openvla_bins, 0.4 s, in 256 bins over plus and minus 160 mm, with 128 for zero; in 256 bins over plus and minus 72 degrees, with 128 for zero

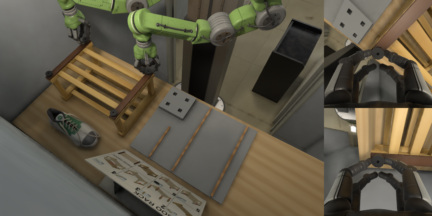R -393 -347 1145, 5 49 87, -47 78 -41, 24, tips 18 -19 147, 18 21 147, -18 8 143, -18 -8 143. L -63 -179 1034, 4 49 87, -99 12 -3, 24, tips 18 19 147, 18 -21 147, -18 -11 143, -18 11 144. Base. Camera 1024, -4 -49 -87

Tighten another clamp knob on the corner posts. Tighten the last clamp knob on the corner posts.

138 122 130 132 171 204 20 128 125 129 128 134 130 128 133 130 128 124 130 139 132 125 131 171 203 18 128 126 127 128 130 127 128 131 127 128 125 127 128 128 128
